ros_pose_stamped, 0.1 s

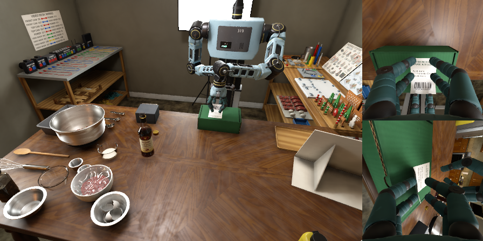R 389 -32 1014, 82 5 -57, 57 3 82, 14, tips 18 -18 131, 19 12 130, -19 12 131, -19 -16 131. L 488 -23 1032, 1 -1 -100, 8 -100 1, 23, tips 18 20 131, 19 -20 131, -19 -25 133, -19 24 132. Base. Camera 1423 59 1581, -79 -24 -56, -29 96 -1
right_pose: {position: {x: 0.3887, y: -0.0320, z: 1.0140}, orientation: {x: 0.609, y: 0.645, z: 0.335, w: 0.317}}
right_gripper: {position: 0.0137}
right_thumb: {thumb_x: 0.0183, thumb_y: -0.0183, thumb_z: 0.1314}
right_index: {index_x: 0.0186, index_y: 0.0116, index_z: 0.1303}
right_middle: {middle_x: -0.0186, middle_y: 0.0119, middle_z: 0.1308}
right_ring: {ring_x: -0.0186, ring_y: -0.0163, ring_z: 0.1308}
left_pose: {position: {x: 0.4881, y: -0.0234, z: 1.0316}, orientation: {x: 0.999, y: 0.038, z: 0.005, w: 0.003}}
left_gripper: {position: 0.0234}
left_thumb: {thumb_x: 0.0185, thumb_y: 0.0197, thumb_z: 0.1311}
left_index: {index_x: 0.0186, index_y: -0.0199, index_z: 0.1314}
left_middle: {middle_x: -0.0186, middle_y: -0.0249, middle_z: 0.1326}
left_ring: {ring_x: -0.0186, ring_y: 0.0237, ring_z: 0.1322}
base: {forward: 0.0000, left: 0.0000, turn_left: 0.000}

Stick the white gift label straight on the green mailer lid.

right_pose: {position: {x: 0.3894, y: -0.0320, z: 1.0127}, orientation: {x: 0.595, y: 0.658, z: 0.342, w: 0.309}}
right_gripper: {position: 0.0139}
right_thumb: {thumb_x: 0.0184, thumb_y: -0.0179, thumb_z: 0.1312}
right_index: {index_x: 0.0186, index_y: 0.0118, index_z: 0.1304}
right_middle: {middle_x: -0.0186, middle_y: 0.0115, middle_z: 0.1302}
right_ring: {ring_x: -0.0186, ring_y: -0.0175, ring_z: 0.1307}
left_pose: {position: {x: 0.4736, y: -0.0237, z: 1.0451}, orientation: {x: 0.999, y: 0.047, z: 0.000, w: 0.000}}
left_gripper: {position: 0.0238}
left_thumb: {thumb_x: 0.0185, thumb_y: 0.0197, thumb_z: 0.1312}
left_index: {index_x: 0.0186, index_y: -0.0198, index_z: 0.1315}
left_middle: {middle_x: -0.0186, middle_y: -0.0208, middle_z: 0.1311}
left_ring: {ring_x: -0.0186, ring_y: 0.0200, ring_z: 0.1308}
base: {forward: -0.0002, left: 0.0000, turn_left: 0.000}
